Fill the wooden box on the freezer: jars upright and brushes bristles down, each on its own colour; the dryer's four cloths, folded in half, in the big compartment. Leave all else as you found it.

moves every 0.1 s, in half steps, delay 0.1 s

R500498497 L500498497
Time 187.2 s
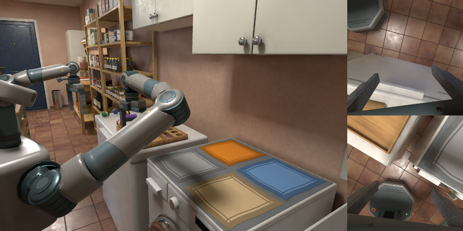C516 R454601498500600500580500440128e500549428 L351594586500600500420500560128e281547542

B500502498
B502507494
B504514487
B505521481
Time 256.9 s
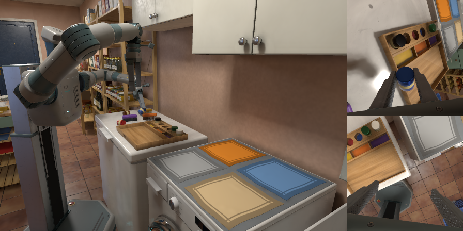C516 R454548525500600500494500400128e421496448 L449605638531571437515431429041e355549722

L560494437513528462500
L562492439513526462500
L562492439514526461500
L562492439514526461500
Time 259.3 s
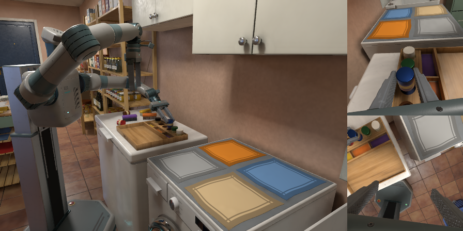C516 R454548525500600500494500400128e421497449 L497613593553557437423500436041e410562703

hold
hold
L497498498
L497502498
L497508498
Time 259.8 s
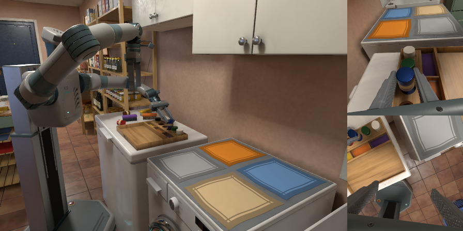C516 R454548525500600500494500400128e421497449 L497613593553557437423500436041e410563703

L497516498
L497520498
L497522498
L497522498
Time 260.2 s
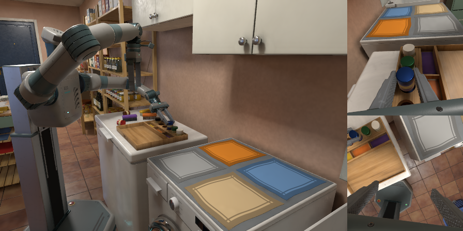C516 R454548525500600500494500400128e421497449 L497616593553557437423500436041e410564702

L497520498
L498518499
L498512499
L498506499
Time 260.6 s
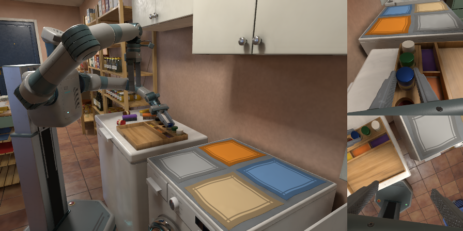C516 R454548525500600500494500400128e421497449 L497619593553557437423500436041e410566702

hold
hold
hold
L498498499501500498512
hold
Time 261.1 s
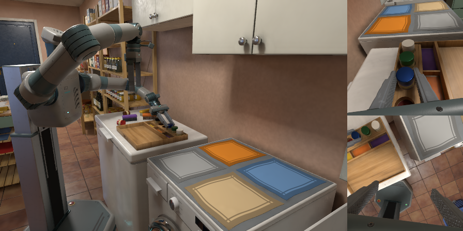C516 R454548525500600500494500400128e421497449 L497620593553557437423500436041e410566702

hold
L497498498
hold
hold
hold
